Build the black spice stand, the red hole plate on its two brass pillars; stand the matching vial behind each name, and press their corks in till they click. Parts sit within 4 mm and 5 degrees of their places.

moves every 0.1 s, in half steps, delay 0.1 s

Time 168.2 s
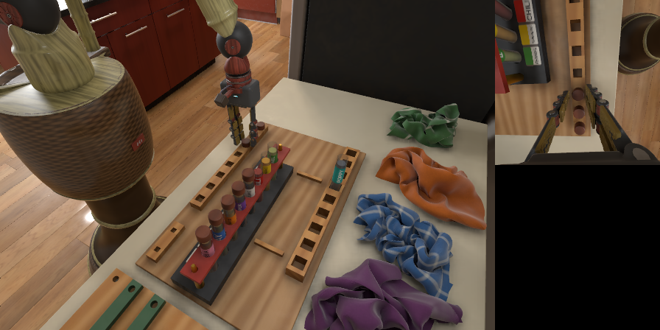C545 R494636414504600496414506550036e439475425

R496496499
hold
hold
hold
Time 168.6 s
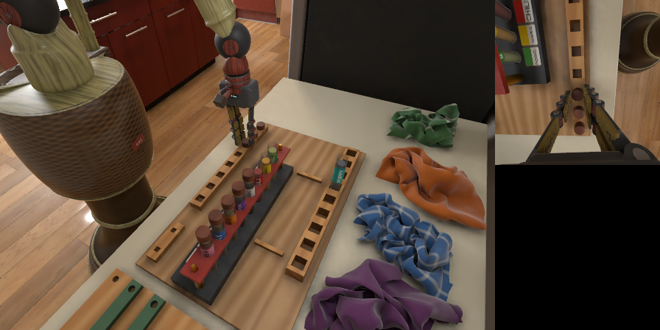C545 R494636414505600497414506550025e439475425

hold
R496478499
R493458495
R480436468
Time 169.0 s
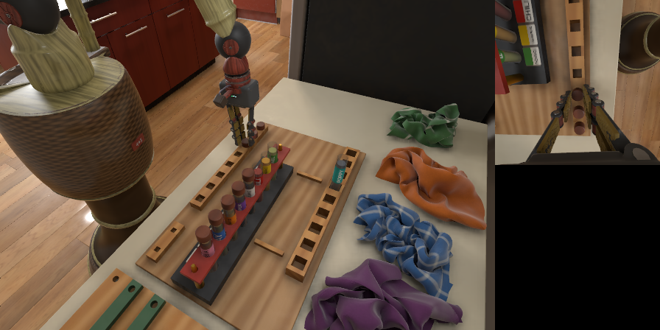C545 R494635414505600497414506550024e438474425

R463430438
R449434413
R443442402
R441450400
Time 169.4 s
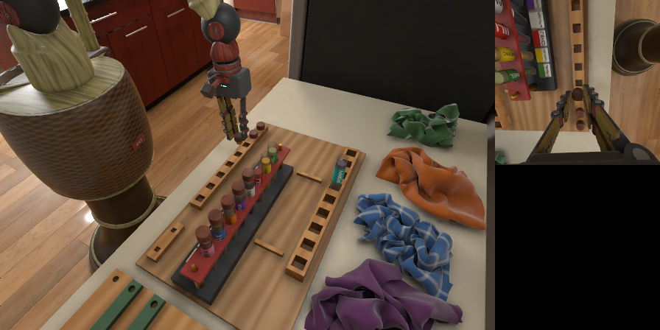C545 R488622404506600497414507550024e428465420

R443448400498498502500
R446440407
R457428415
R498424433
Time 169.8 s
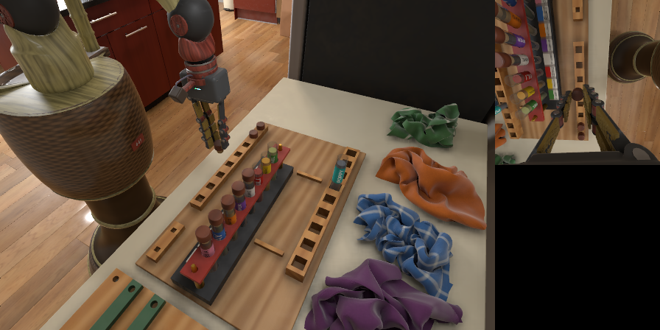C545 R477612385506600497413507550024e416459414

R545430445
R585452449
R600474445
R595494448
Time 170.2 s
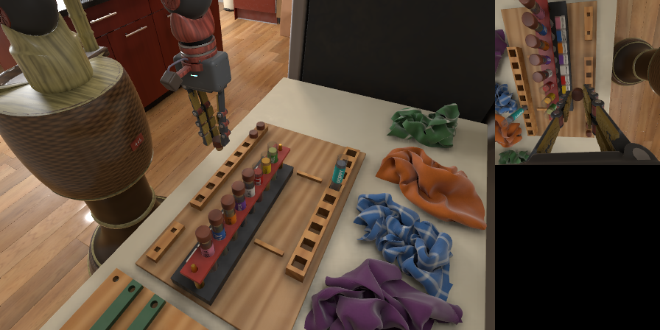C545 R483599373505600497413506550024e414456411

R580502454
R553508469
R530510481
R511508494
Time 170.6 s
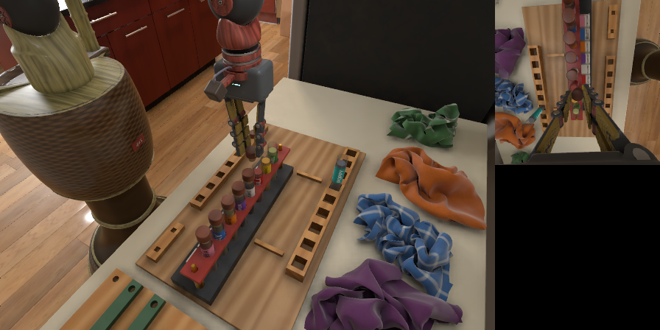C545 R500600363504600497413505550024e425463405

R502502498
hold
hold
hold
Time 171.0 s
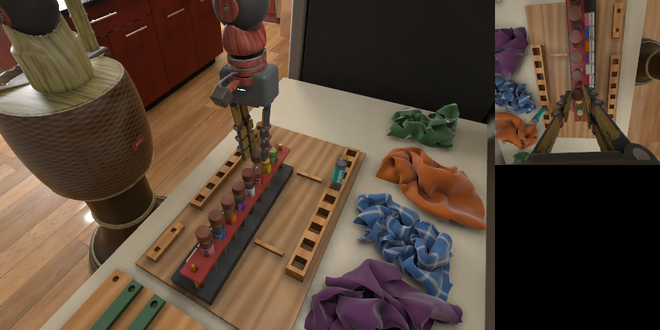C545 R501601362505600497413506550024e426464404

hold
hold
R500496502
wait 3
R498500502
R496502501
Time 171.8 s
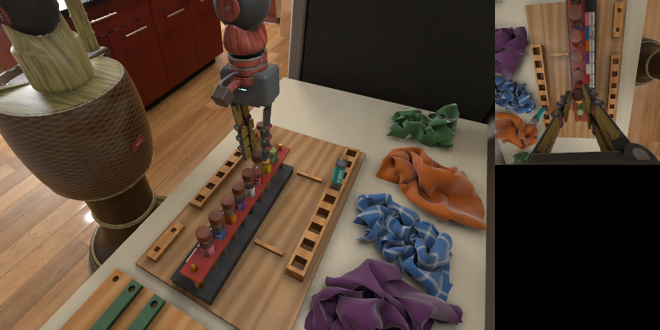C545 R502601363505600497413506550024e427464404

R496514501
R498522500
R498528500
R496524501
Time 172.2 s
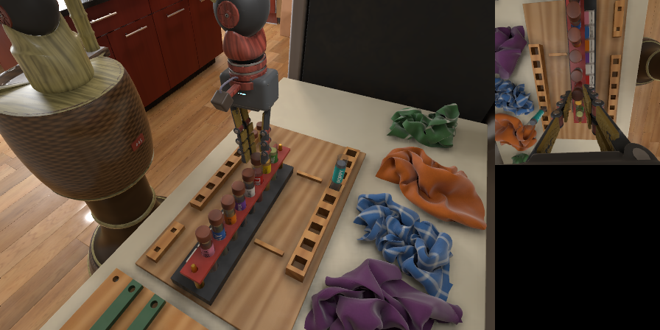C545 R501604363505600497413506550024e428466403

R493518503
R491522504
hold
hold
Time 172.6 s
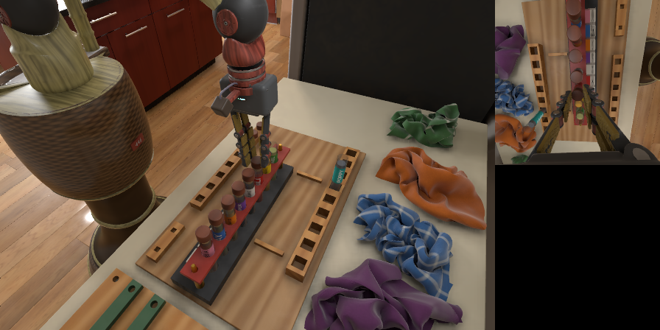C545 R501606363506600496413507550024e429467403

hold
hold
hold
R496510501
R496502501500500502511
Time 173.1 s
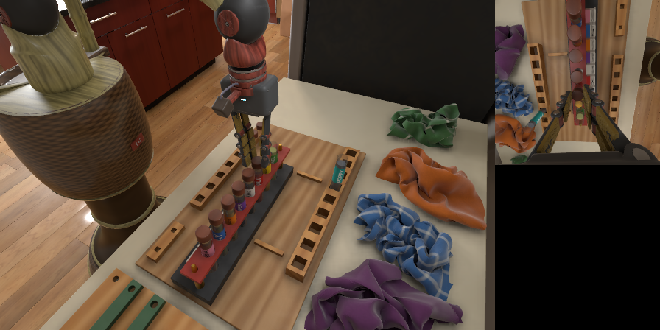C545 R501606362506600496413507550024e429467403

R496500501
R496500501
hold
hold
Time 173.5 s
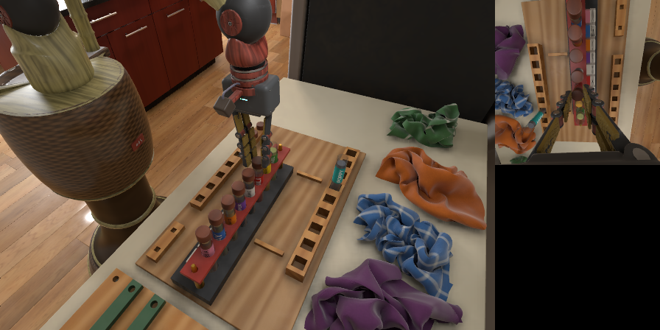C545 R502606362505600496413506550024e429467403

hold
hold
hold
hold
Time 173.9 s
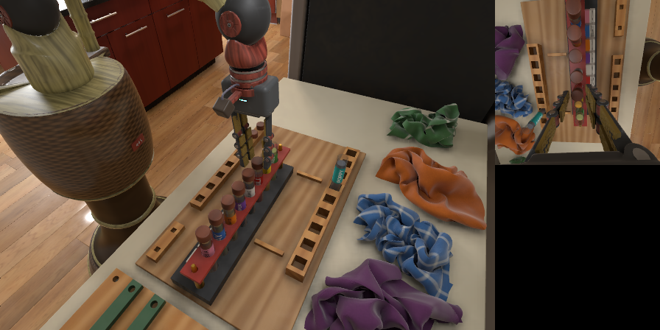C545 R501607362505600496413506550035e429467403

hold
R498482500
R499468506
R497460538
R492466574
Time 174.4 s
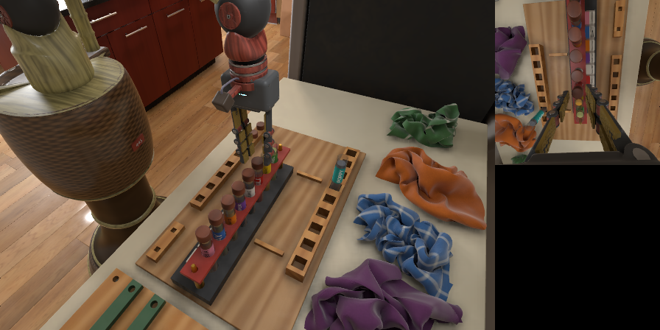C545 R501603363505600496413506550035e428465404

R492476600
R494484609
R493494613502500500500
R494498611
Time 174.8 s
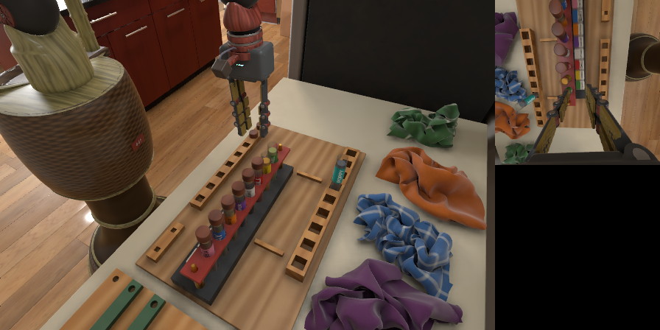C545 R500599383505600495413507550035e424460413

R492502610
R492502608
R490506608
R492512606
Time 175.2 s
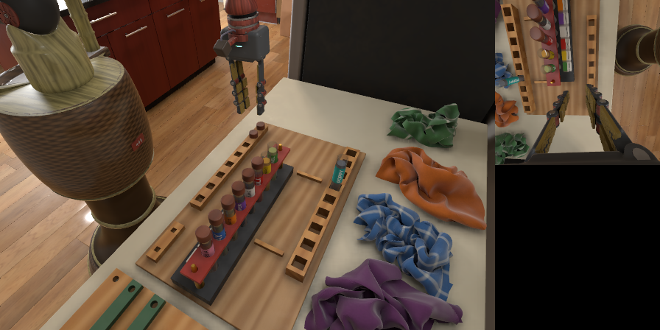C545 R499600405505600495413507550035e421458423

R493526602
R493544590
R496574554
R499600518
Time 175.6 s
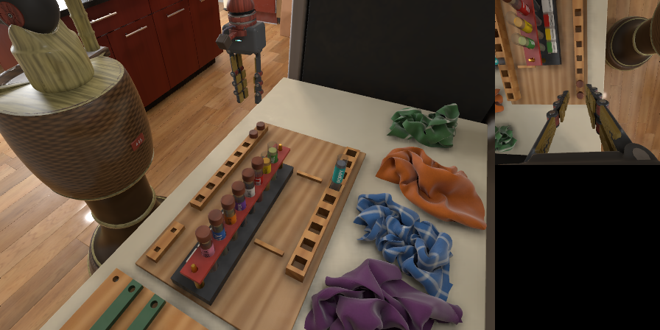C545 R498606424505600495413507550035e423459431

R500608498504502501500
R501596494
R501568496
R498542498
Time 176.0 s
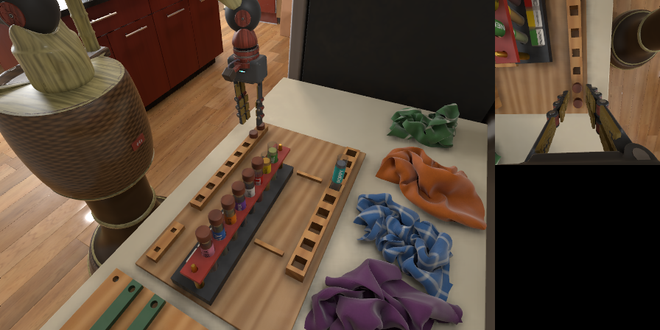C545 R499627425504600497414505550035e435469431

R498518498
hold
hold
hold
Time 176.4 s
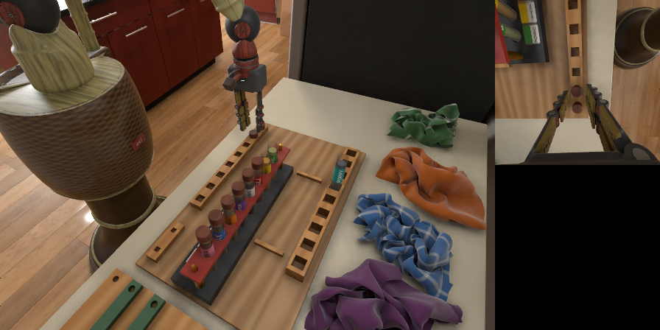C545 R499631425504600497414505550035e439473431

hold
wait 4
R501514496
R503528494498500498480
R501528496
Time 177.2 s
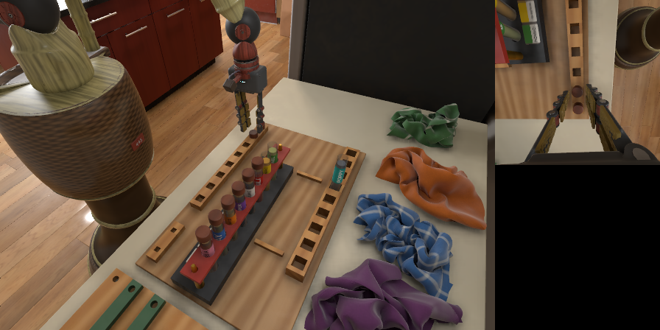C545 R499633424504600497414505550035e439473431

R500510498
R498498500
hold
hold
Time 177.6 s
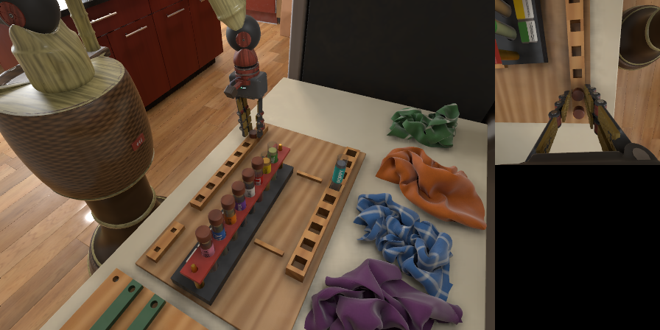C545 R500636424505600496414506550027e442476430

hold
hold
hold
hold
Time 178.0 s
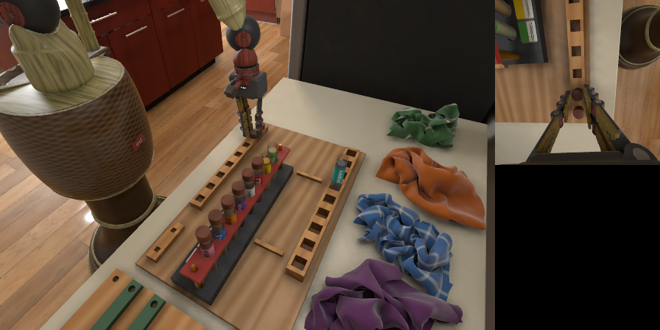C545 R500636424505600496414506550025e442476430

R496478499
R493458495
R482440474
R468438451
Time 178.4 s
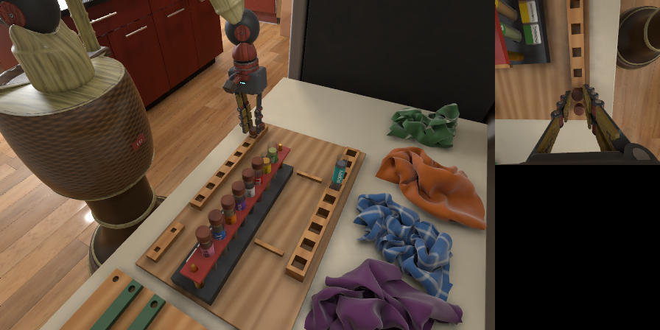C545 R499631424506600496414507550024e439474431

R458444429
R454452420
R451458416500500502500
R453458416
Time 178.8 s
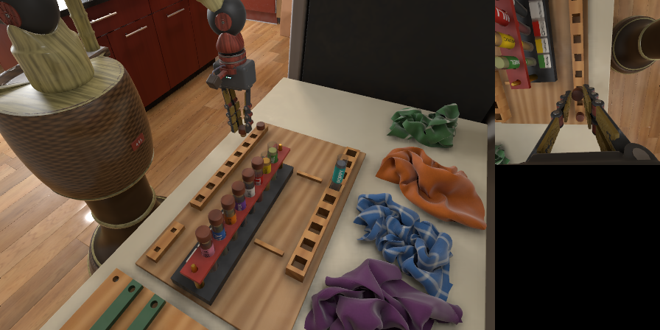C545 R491621410506600497414507550024e429466425

R453458416
R452456418
R453448422
R464440430
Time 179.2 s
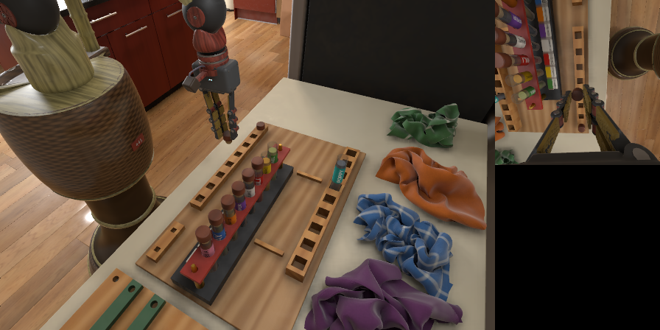C545 R482612394506600497414506550024e420460418

R505432442498498502500
R548434450
R585450449
R598474445
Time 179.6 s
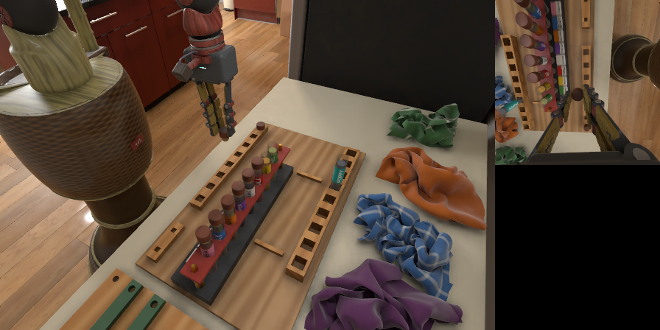C545 R485600382505600496413506549024e414456416

R593494446
R580504454
R553510467
R530510481
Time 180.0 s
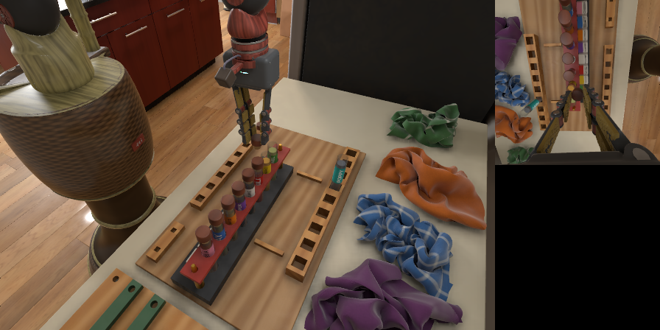C545 R503600372504600497413505549024e425462410

R512506492
hold
hold
hold
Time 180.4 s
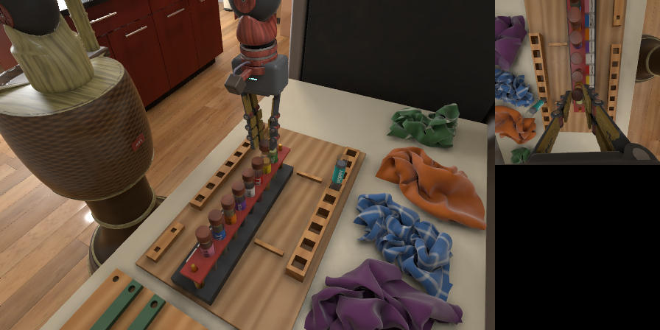C545 R506601371505600496413506549024e429464408

hold
R500500502
R500502502
R500514502
R498524500
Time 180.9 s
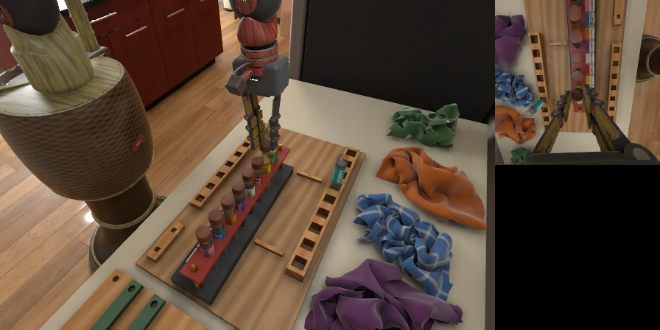C545 R506602371505600496413506549024e429465408

R496528501
R496524501
R494518501
R491522502
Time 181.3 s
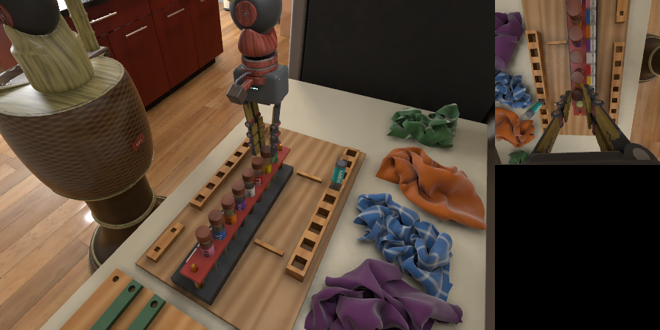C545 R507606371505600496413507549024e431467407

hold
hold
hold
hold
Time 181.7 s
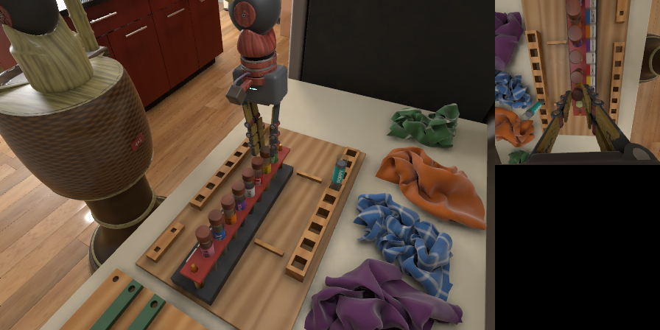C545 R506606371505600496413507549024e431467407

hold
R494510501
R496502499502500500511
R496500499
R496500499500500500500
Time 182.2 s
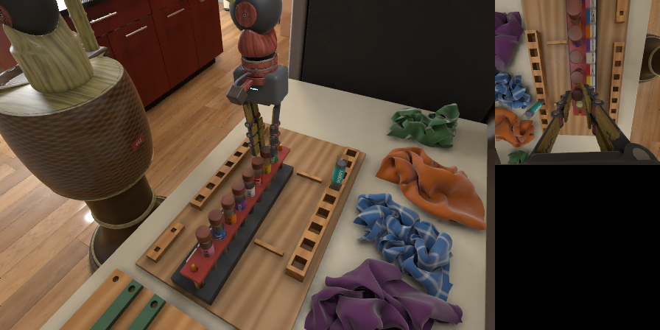C545 R507606371505600496413506549024e432467407

hold
hold
hold
hold
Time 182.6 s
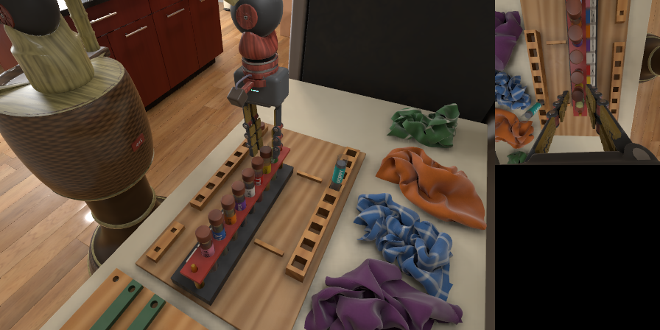C545 R507607371505600497413506549035e431467407

hold
hold
R498482502
R499468508
R497460538
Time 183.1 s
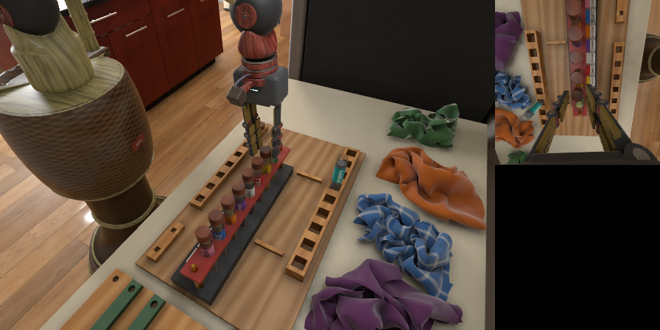C545 R506606371505600497413506549036e431467407

R494466574
R494476601
R494484611
R493494613
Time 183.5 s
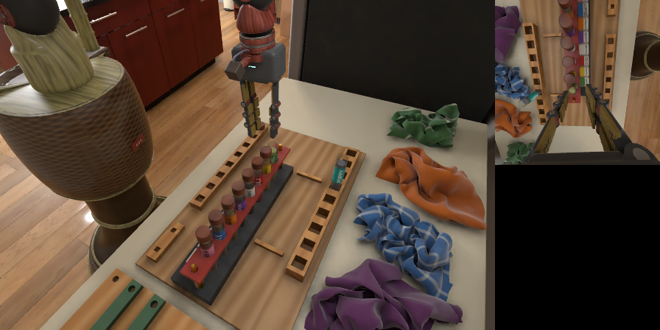C545 R506600380505600496413506549036e427462414

R495496613
R493500613
R493504613
R492508610
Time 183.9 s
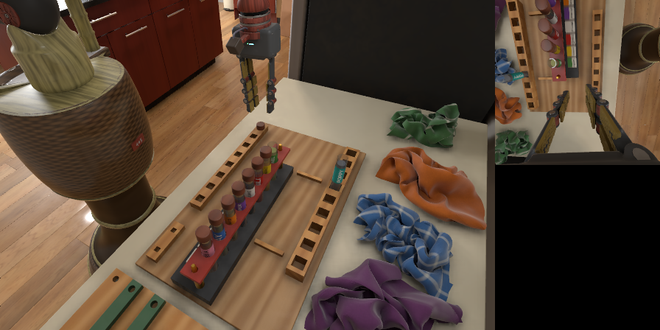C545 R505599406505600495413507549036e425459424

R494512611
R493526604
R493544592
R496576556
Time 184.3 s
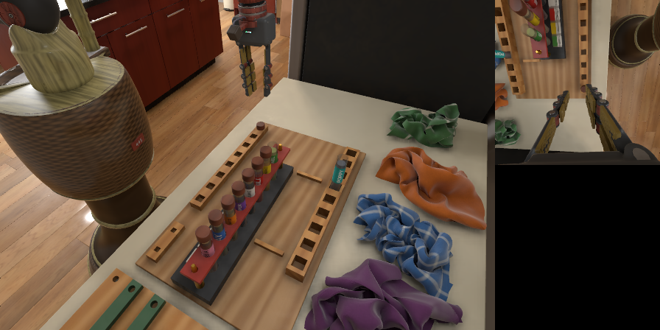C545 R504602428505600495413507549036e425459433

R500598520502502498500
R503606496
R501594494
R499568496
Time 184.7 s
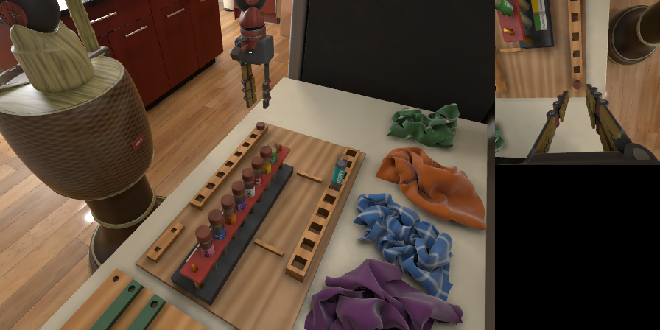C545 R505620435505600496414506550036e435468437

R498544498
R498520498
hold
hold
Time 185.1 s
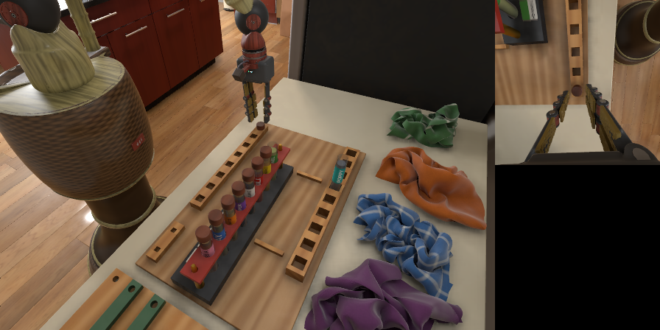C545 R505630435505600496414506550036e441474437

hold
hold
R501514496
R503530494500500500479
R501528496
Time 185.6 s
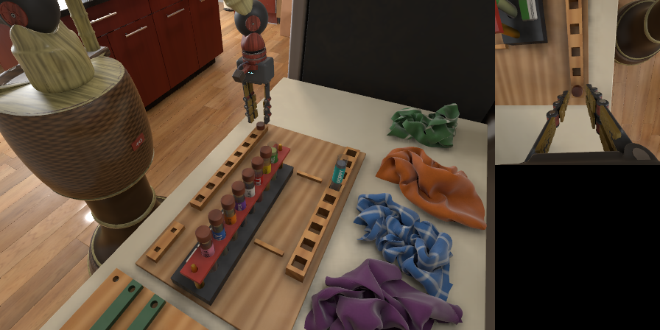C545 R505632435506600496414507550036e442475436

R500510498
hold
hold
hold
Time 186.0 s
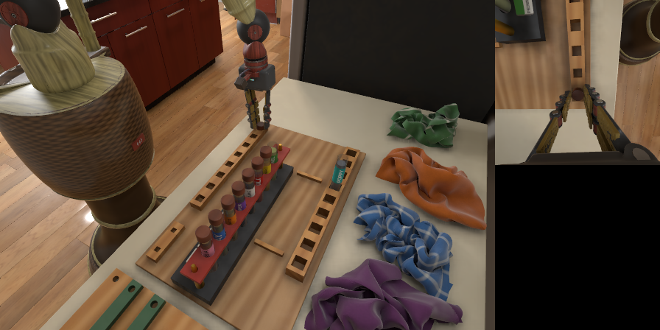C545 R506636434505600496414506550026e444478436

hold
hold
hold
hold
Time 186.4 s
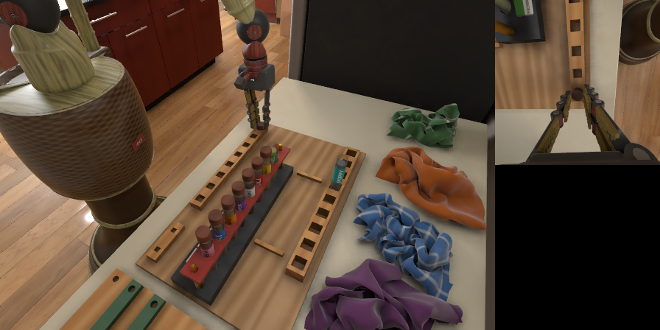C545 R505636434505600496414506550025e444478436

R496478499
R493458495
R482440474
R467440447
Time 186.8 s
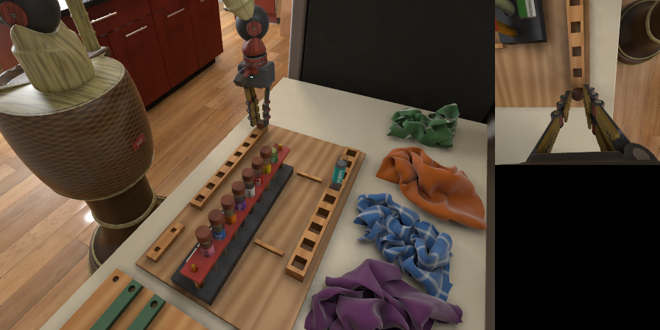C545 R505632434506600496414507550024e442475436

R457444427
R453452416
R451458414
R451460414
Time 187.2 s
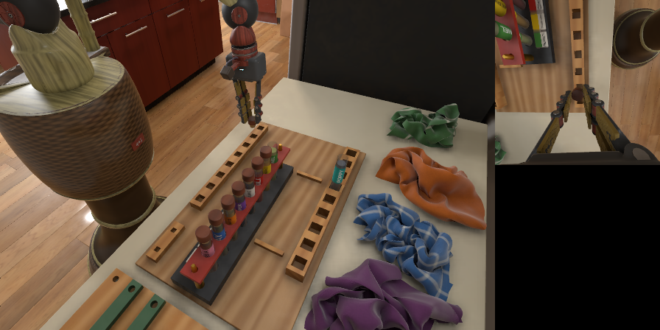C545 R499623424506600497414507550024e432467429

R451460416498498502500
R451456416
R452448420
R463438428
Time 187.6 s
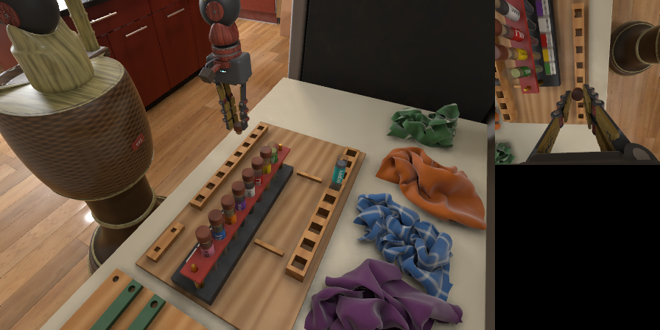C545 R489614405506600497413507550024e423461422

R503432440
R548434450
R585452449
R598474445
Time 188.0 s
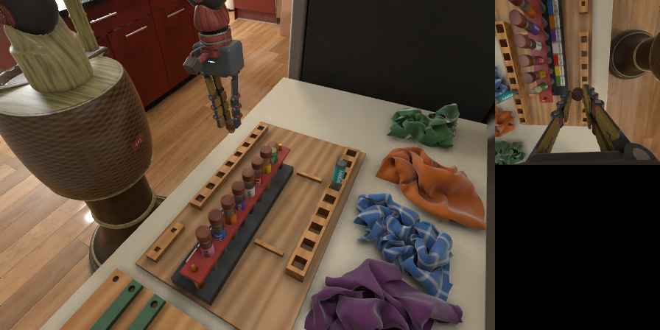C545 R488601392506600496413507550024e416456419

R593494446
R580502454
R553510469
R530512481
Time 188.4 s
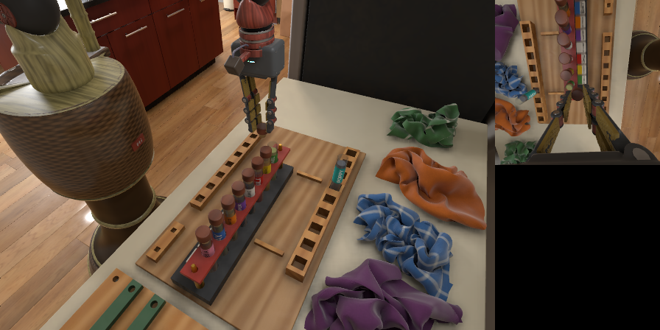C545 R507599382504600497413505550024e428462413

R510508492
hold
R498496500
hold
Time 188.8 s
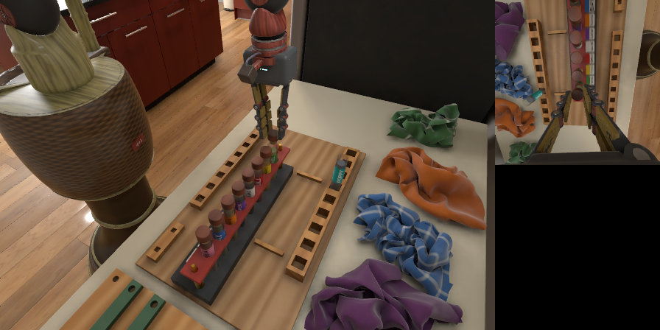C545 R511601379505600496413506550024e431465412

hold
R498500500
R498502502
R498512502
